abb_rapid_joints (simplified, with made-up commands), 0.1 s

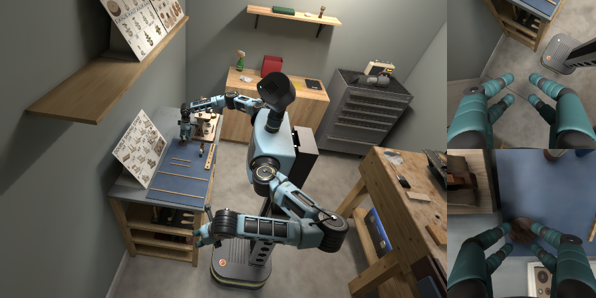R joints 63 55 -81 65 -99 71 102, 520 -425 81, 0 0 -100, 4 100 0, 27, tips 18 -22 131, 19 21 131, -19 21 131, -19 -22 131. L joints 74 135 -69 133 -59 75 -155, 263 419 340, 24 -26 -93, -87 -48 -9, 21, tips 19 18 131, 19 -19 131, -19 -19 131, -19 18 131. Torso joints 815. Base. Camera 245 834 1155, 0 -74 -67, -99 -10 11
T_ROB_R: MoveAbsJ [62.7,55.1,-81.1,64.5,-98.5,70.8,102.1], v10, fine, tool0;
T_ROB_R: g_MoveTo 26.7;
T_ROB_R: Set_thumb [18.3,-21.7,130.9];
T_ROB_R: Set_index [18.6,21.2,131.0];
T_ROB_R: Set_middle [-18.6,21.5,131.0];
T_ROB_R: Set_ring [-18.6,-21.6,131.0];
T_ROB_L: MoveAbsJ [73.8,135.3,-68.5,133.0,-59.3,75.3,-154.5], v10, fine, tool0;
T_ROB_L: g_MoveTo 20.9;
T_ROB_L: Set_thumb [18.6,18.4,131.3];
T_ROB_L: Set_index [18.6,-18.7,131.2];
T_ROB_L: Set_middle [-18.6,-19.0,131.4];
T_ROB_L: Set_ring [-18.6,18.4,131.2];
Set_torso [815.3];
Set_base [0.0,0.0,0.0];

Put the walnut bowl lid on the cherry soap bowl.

T_ROB_R: MoveAbsJ [61.5,54.0,-81.4,62.9,-98.7,69.3,101.7], v80, fine, tool0;
T_ROB_R: g_MoveTo 26.9;
T_ROB_R: Set_thumb [18.3,-22.0,130.7];
T_ROB_R: Set_index [18.6,21.8,130.6];
T_ROB_R: Set_middle [-18.6,22.3,130.5];
T_ROB_R: Set_ring [-18.6,-22.2,130.6];
T_ROB_L: MoveAbsJ [73.8,135.2,-68.5,132.9,-59.3,75.3,-154.5], v10, fine, tool0;
T_ROB_L: g_MoveTo 21.2;
T_ROB_L: Set_thumb [18.6,18.8,131.6];
T_ROB_L: Set_index [18.6,-18.7,131.5];
T_ROB_L: Set_middle [-18.6,-19.0,131.3];
T_ROB_L: Set_ring [-18.6,18.2,131.1];
Set_base [0.0,-0.2,0.0];
